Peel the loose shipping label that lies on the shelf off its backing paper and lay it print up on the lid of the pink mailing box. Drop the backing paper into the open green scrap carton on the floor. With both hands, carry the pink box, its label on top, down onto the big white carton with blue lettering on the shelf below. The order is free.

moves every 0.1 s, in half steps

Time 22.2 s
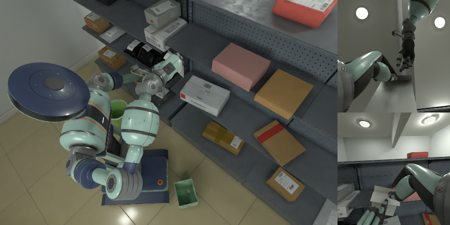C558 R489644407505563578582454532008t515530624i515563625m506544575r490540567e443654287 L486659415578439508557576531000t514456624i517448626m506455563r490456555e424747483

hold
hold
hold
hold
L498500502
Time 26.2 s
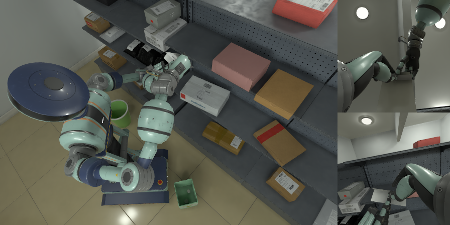C558 R493650414486559580584464542008t515530624i515563625m506544575r490540567e451663294 L486659415579439507557576531000t514456624i517448626m506455563r490456555e424747483

hold
hold
R492498500
hold
Lt513463479
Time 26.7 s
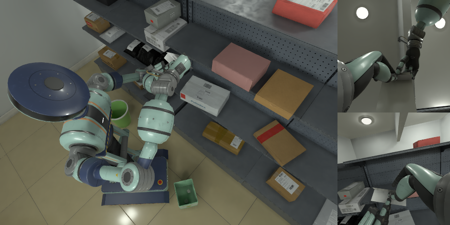C558 R493651414486559580584464541008t515530624i515563625m506544575r490540567e451663294 L486659415579439507557576531000t514456624i517448626m506455563r490456555e424747483

hold
hold
hold
Rt500502500i500499500
Rt500505500i501496500
Ri500496500
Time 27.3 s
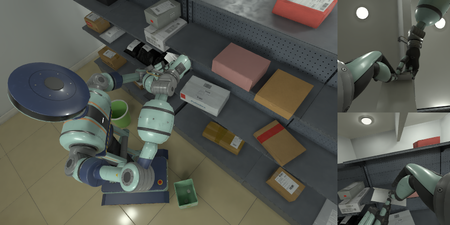C558 R493651414486559580584464541005t515533624i516561625m506544575r490540567e451663294 L486659415579439507557576531000t515456625i517448626m506455563r490456555e424747483

Rt499504500i500496500
Rt500505500i500496500
Rt500505500i501496500
Rt500505500i500496500
Rt500499499i500496500
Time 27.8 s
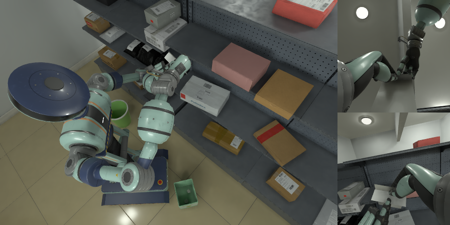C558 R493650414486559580584464541000t515538625i516555625m506544575r490540567e451663294 L486659415579439507557576531000t515456625i517448626m506455563r490456555e424747483

Ri500496500
Rt500502499
Rt501513497i502491496m500500498r500500498
Rt503525491i504480490m500500497r500500497
Rt505533484i506473483m500500497
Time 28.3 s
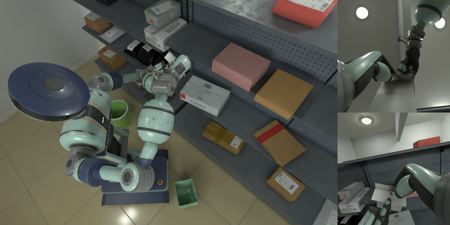C558 R493651414486559580584464542000t515540624i517551624m506544573r490540564e451663294 L486659415579439507557576531000t515456625i517448626m506455563r490456555e424747483

Rt503525489i504479488m500500497r500500497
Ri504479489m500500497r500500497
Ri504480490m500500497
Rm500500497r500500497
Rt503526488i504477487m500500497
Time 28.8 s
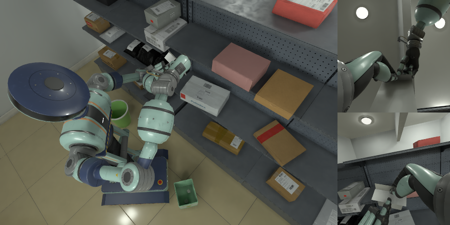C558 R493651414486559580584464542000t515541624i517550624m506544568r490540560e451663294 L486659415579439507557576531000t515456625i517448626m506455563r490456555e424747483

Rt503522491i504481490m500500497r500501497
Rt502519492i503484492m500500497r500501497 Lt513463479i508535480
Rt503522490i504480490m500500497
R498496502503500497500t502518492i503484492m500500497r500501498 L490500498
R503492505503500495500t502517493i503485493m500501498 L487504495
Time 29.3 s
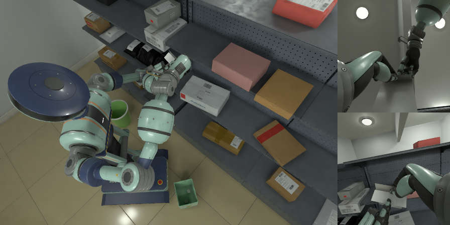C558 R494650414486558580583463541000t515541624i517551624m506544564r490542556e451663294 L485660415579439507557576531000t515456625i517448626m506455563r490456555e424747483

R508486508506502491500t502519492i503483492m500501498r500501499 L483510492
R512482511509502488500t502514495i502487494r500501499 L479512491
R514480511509502486500 L477516491
R512480511509504486500 L478522489
R512478511511504486500 L476530489
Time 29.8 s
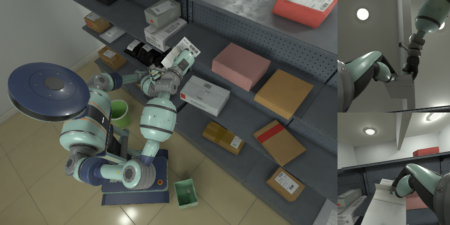C558 R499645417495553585579450536000t515541624i517551624m506545562r490543555e452663296 L481665413579439507557576531000t515456625i517448626m506455563r490456555e421750482

R510476510512502484500 L476536489
R508476512512502484500 L478542489
R508476512511502486500 L480544489
R504480509508502490500 L483546492
R501486506506502491500 L487552493
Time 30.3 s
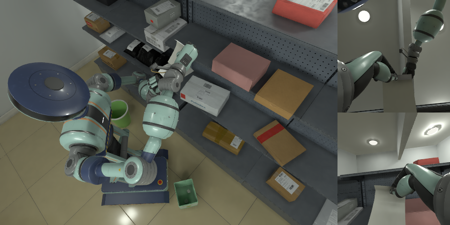C558 R503639420502545589573438530000t514541624i517551624m506545562r490543555e453663299 L476677410579439507557576530000t515456625i516448626m506455563r490456555e415755482

R499488504506502493500 L491556496
R497492503505502495500 L494556499
R493492503503502497500 L496556499
R493494503503502497500 L497558497
R493492505503500495500 L494556499
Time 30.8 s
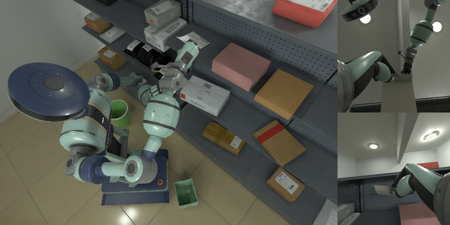C558 R505636421505542591570434526000t514541624i517551624m506545562r490543555e453663301 L476694410579439507557576531000t515456625i516448626m506455563r490456555e409759483

R495494505503500495500 L494556499t514463478
R493494503503502497500 L497554497
R493494503503502497500 L497550497
R491496502 L496536499
R491500502502500498500 L496522499
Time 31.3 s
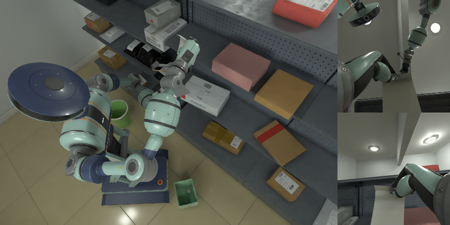C558 R506634421507539592568431525000t514541624i517551624m506545562r490543555e454664302 L475706410579439507557576531000t516456625i516448626m506455563r490456555e405761483

L496510499
R490502500
hold
hold
hold
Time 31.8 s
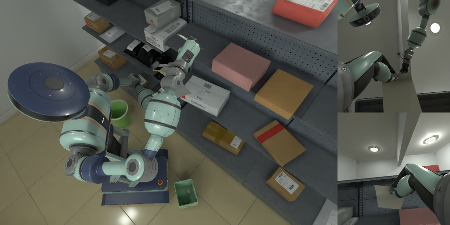C558 R506633421507539592568431524000t514541624i517551624m506545562r490543555e454664302 L475707409579439507557576530000t516456625i516448626m506455563r490456555e404761483

hold
R489504502
hold
Rt503515494i502488495
R489502502
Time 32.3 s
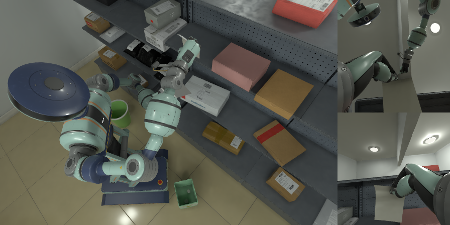C558 R506633421507539592568431524000t514541624i517551624m506545562r490543555e454664302 L475707409579439507557576531000t516456625i516448626m506455563r490456555e405761483

hold
hold
R487506501 L496500499
R490512500e504518509 L496508499e515506495
R490520500e504526511 L498516500e515516495
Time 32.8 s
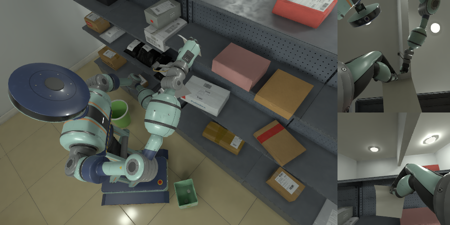C558 R506635421507539592568431524000t514541624i517551625m506545562r490543555e454664302 L475708409579439507557576530000t516456625i516448626m506455563r490456555e405762483

R490530500e506538511 L498526500e514528493
R487536501e508548512 L498530500e512536492
R489544502e508556512 L496540499e512542492
R489552502e510560510 L496546499e510546492
R487556501e510562508 L498550502e508546492
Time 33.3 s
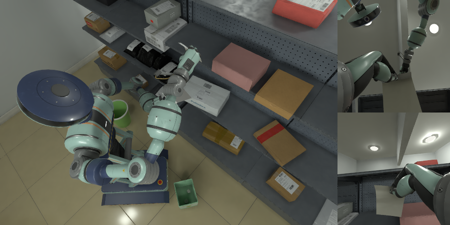C558 R506646421507539592568431524000t514541624i517551625m506545562r490543555e453674302 L475719409579439507557576530000t516456625i516448626m506455563r490456555e405771483

R487554501e508560508 L498548502e508546492
R489548502e506554510 L496542499e512544492
R489542502e506550511 L496538499e512544492
R487542501e506550510 L496538499e512542492
R487544501e507552508 L496542499e510542492
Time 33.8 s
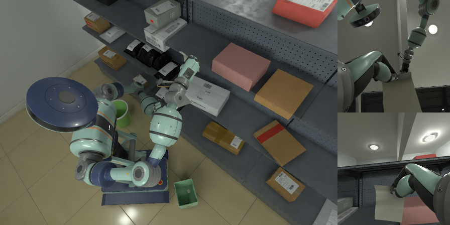C558 R506657421507539592568431524000t514541624i517551625m506545562r490543555e454686302 L475731409579439507557576530000t516456625i516448626m506455563r490456555e405783483

R488544499e506550510 L498538500t512463478e510542492
R490544500e506552510 L498540500e510542492
R489542502e506550510 L496538499e510542492
R489542502e506550510 L496536499e510540494
R487540501e506548510 L496536501e510540494
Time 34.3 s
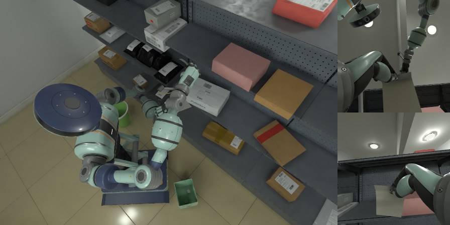C558 R506668421507539592568431524000t514541624i517551625m506545562r490543555e454697302 L475742409579439507557576530000t516456625i516448626m506455563r490456555e405794483

R489544502e506550510 L498540500e510540494
R490544500e506550510 L498540500e510542492
R490542500e506550510 L498536500e510542492
R489542502e506550510 L496538499e510542494
R489542502e506550510 L496538499e510542494
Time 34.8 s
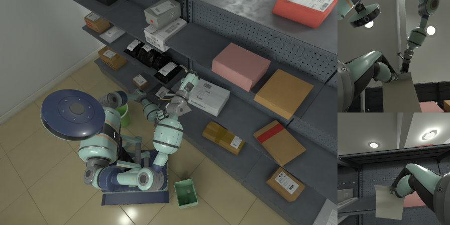C558 R506680421507539592568431524000t514541624i517551625m506545562r490543555e454708302 L475754409579439507557576530000t516456625i516448626m506455563r490456555e405805483

R489544502e506552510 L496540501e510542494
R490544500e507552508 L498540500e510544494
R490544500e506554510 L498540500e510544494
R490546500e506554510 L498540500e508544493
R489548502e506554510 L496542499e508544493
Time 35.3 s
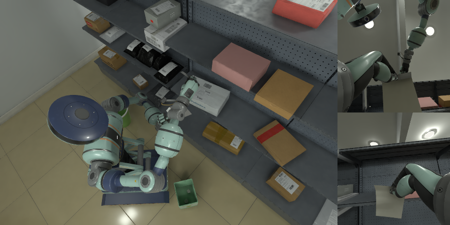C558 R506692421507539592568431524000t514541624i517551625m506545562r490543555e454720302 L475765409579439507557576531000t516456625i516448626m506455563r490456555e405817483

R491546502e506554510 L498542500e508544493
R491546502e506554510 L498542500e508544493
R489544502e507552508 L498540500e508544493
R490544500e507552508 L496540499e508542493
R490542500e507552508 L496540499e508542493
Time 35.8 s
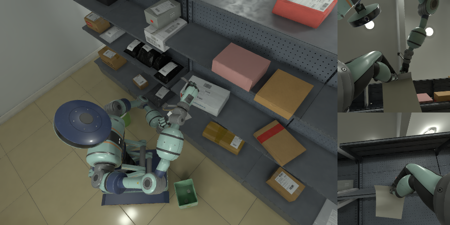C558 R506703421507539592568431524000t514541624i517551625m506545562r490543555e454731302 L475777409579439507557576530000t516456625i516448626m506455563r490456555e405828483

R490536500e506548510 L498534500e510540494
R491528502e503542513 L498524502e509538496
R491520502e506532511 L498514502e509526496
Re506524510 L498508500e508512493
R490502500 Lt511463479
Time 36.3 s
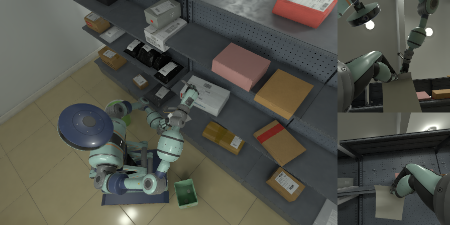C558 R506708421507539592568431524000t514541624i517551625m506545562r490543555e453738303 L475782410579439507557576531000t516456625i516448626m506455563r490456555e406836483

hold
hold
L498502500
L505506497499500504500
L512512492500502510500
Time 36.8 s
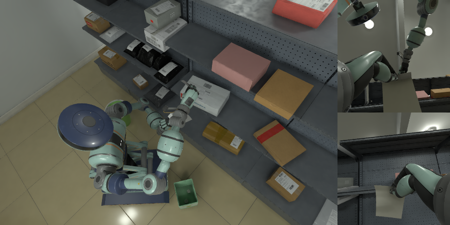C558 R506708421507539592568431524000t514541624i517551625m506545562r490543555e453738303 L477783409580440507555578530000t516456625i516448626m506455563r490456555e406836483

L526522485499504516500
L539532480497504522500
L551542474498506530500
L557548472497508534500
L556552469496508536500
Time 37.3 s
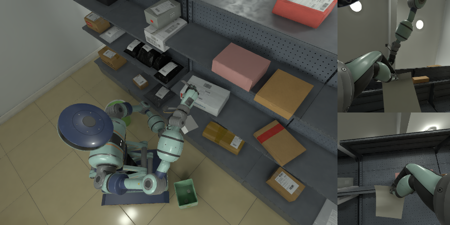C558 R506708421507539592568431524000t514541624i517551625m506545562r490543555e453738302 L490794403593462504535590525000t516456625i516448626m506455563r490456555e407840477

L554556467496508538500
L551560464496508538500
L547560463496508536500
L543562462498508536500
L541564462498508536500
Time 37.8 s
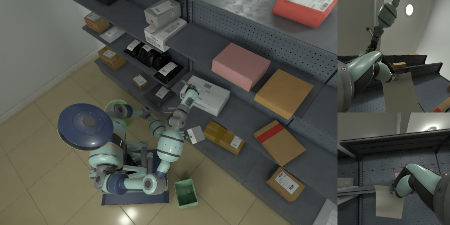C558 R506708421507539592568431524000t514541624i517551625m506545562r490543555e453738302 L505813393600496498504598520000t516456625i516448626m506455563r490456555e409845468

L536566459496508538500
L530566457496506538500e515510460
L526568455496508536500e517508461
L522570456496508536500e517508461
L516572454496508538500
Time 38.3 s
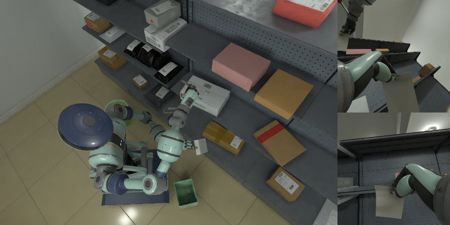C558 R506708421507539592568431524000t514541624i517551625m506545562r490543555e453738302 L513833381595530490471594517000t516456625i516448626m506455563r490456555e411849458

L513570452496508538500
L506568452496508536500
L502568451498508536500e522498466
L498568451498508536500e525496469
L495568450496508536500e524496466
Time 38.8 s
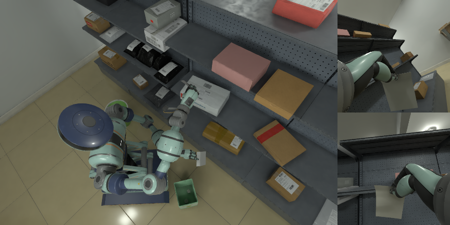C558 R506708421507539592568431524000t514541624i517551625m506545562r490543555e453738303 L514854367578560482442580517000t516456625i516448626m506455563r490456555e414850449

L489566448496508536500e522494466
L483564447496508536500e524492466
L479564448496508538500
L476562450496508536500
L471558447496508536500
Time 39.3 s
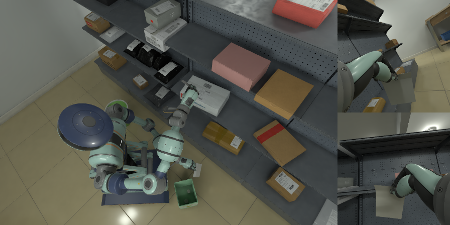C558 R506708421507539592568431524000t514541624i517551625m506545562r490543555e453738302 L508873352552582475420557519000t516456625i516448626m506455563r490456555e418849440

L467556446498508538500
L462552447498508536500
L458550448496508536500
L456548449496508536500e520488463
L457546452497506534500e520486463
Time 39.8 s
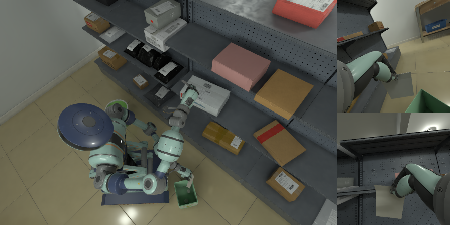C558 R506708421507539592568431524000t514541624i517551625m506545562r490543555e453738302 L497888338520593469407528524000t516456625i516448626m506455563r490456555e421848431

L462550459496506528500
L468556467497506522500
L480566479499504514500
L488566489499502506500e508494473
L493564496499500504500e514488481
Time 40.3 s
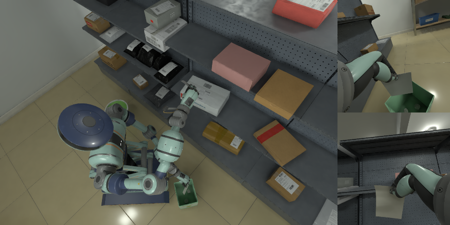C558 R506708421507539592568431524000t514541624i517551625m506545562r490543555e453738302 L490905331504594467405514527000t516456625i516448626m506455563r490456555e421848423

L498552500e517486479
L498540502e514488481
L498524502e512490484
Le509492488
L498500502
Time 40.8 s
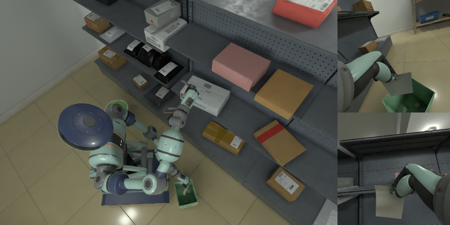C558 R506708421507539592568431524000t514541624i517551625m506545562r490543555e453738303 L491913331504594467404514526000t516456625i516448626m506455563r490456555e423846421

hold
hold
hold
L498498500e520484492
Le533474497
Le540468496
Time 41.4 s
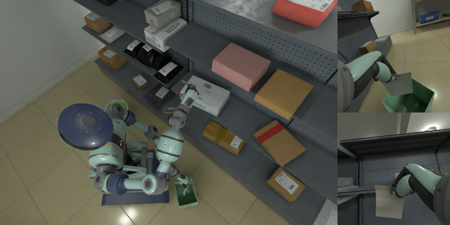C558 R506708421507539592568431524000t514541624i517551625m506545562r490543555e453738302 L491913331504594467404514526000t516456625i516448626m506455563r490456555e426844422

Le538468496
Le536468494
Le533468489
Le532466486
Le530466484
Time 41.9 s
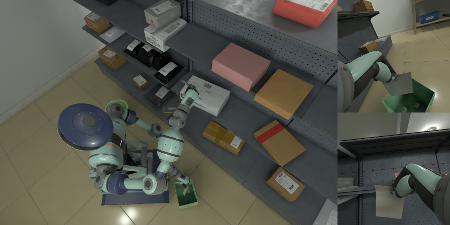C558 R506708421507539592568431524000t514541624i517551625m506545562r490543555e453738302 L491913331504594466404514526000t516456625i516448626m506455563r490456555e435836422

L496504499
L493510496
L489522494
L489532494
L493540496
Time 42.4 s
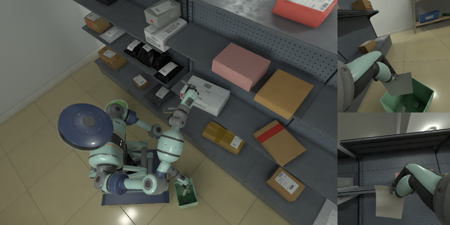C558 R506708421507539592568431524000t514541624i517551625m506545562r490543555e453738302 L490918330504594467404513526000t516456625i516448626m506455563r490456555e435836419

L495544497500500498500
L496542499
L494540501t510463479
L495528503
L495516503e491496465
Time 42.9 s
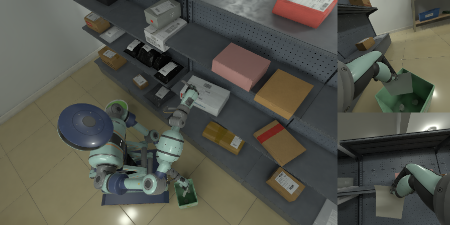C558 R506708421507539592568431524000t514541624i517551625m506545562r490543555e453738302 L489929329504594467405514526000t515456625i516448626m506455563r490456555e428840410

L498506502
hold
hold
hold
L495496503t507473487i505526488
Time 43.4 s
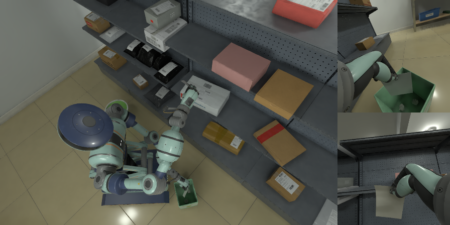C558 R506708421507539592568431524000t514541624i517551625m506545562r490543555e453738302 L489931329505594467405514526000t515456625i516448626m506455563r490456555e428840408

Lt502492497i501508497
Lt500501500i500499500
hold
Lt501501500
Li500500499
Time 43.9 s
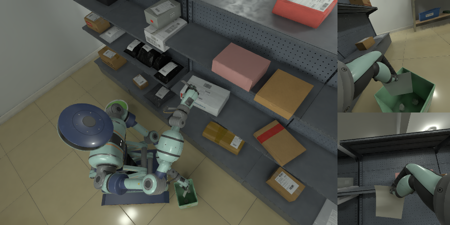C558 R506708421507539592568431524000t514541624i517551625m506545562r490543555e453738302 L489931329505594467405514526000t514458625i516445626m506455563r490456555e428840408

Lt501503500i500497500
Lt501507499i499493499m500500502r500502503
Lt500511499i498490499m500501507r500503506
Rt504515494i502488495 Lt500512499i499490499m500501505r500502507
Li499494500m500503505r500502506
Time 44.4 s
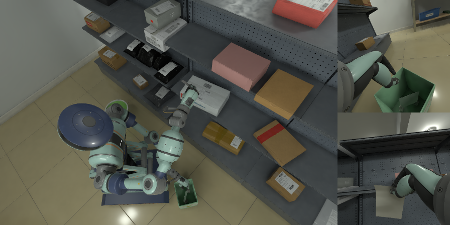C558 R506708421507539592568431524000t515541624i517551625m506545562r490543555e453738302 L489931329505594467405514526007t515468624i515437625m506456568r490459561e428840408

Lt500504500m500501504r500501505
Lm500501504
hold
Lm500500502
Lm500499502
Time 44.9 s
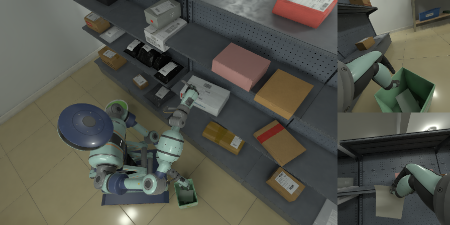C558 R506708421507539592568431524000t515542624i517551625m506545562r490543555e453738302 L489931329505594467405514526011t515472624i515434625m507458572r490460566e428840408

hold
hold
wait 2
Li500499500
Lt517493500i500488501m499502506r500500502
Lt541475491i499459496m498487535r500500519
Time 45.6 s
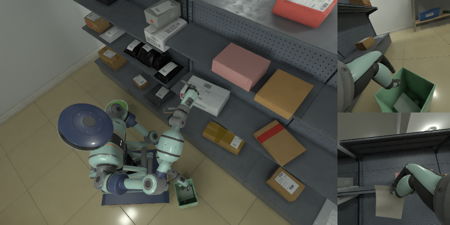C558 R506708421507539592568431524000t515542624i517551625m506545562r490543555e453738302 L489931329505594467405514526012t524470625i515428626m506458578r490460567e428840408

Lt550456475i507436482m496441551r497471549
Lt534443460i508441475m497397526r493419545
Lt504444457i510465479m500407499r493399514
Lt489462469i507487489r496424487
Rt504514494i502489495 Lt488482486i505492492m502485489
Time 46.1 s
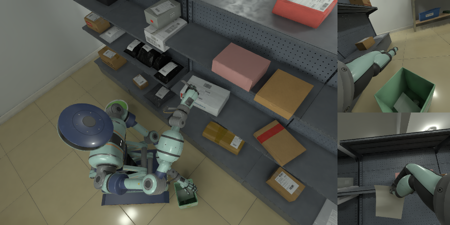C558 R506708421507539592568431524000t515542624i517551625m506545562r490543555e453738302 L489931329505594467405514526026t561398574i525362602m504354609r483362605e428840408

Rt504513494i502490495 Lt492495498m500491491r500490491
Rt503514494i502489495 L496494501i501496496r500495495
Rt503513494i502490495 L496484501r500496496
Rt503514494i502489495 L498468502e507500516
L501448504e511500535
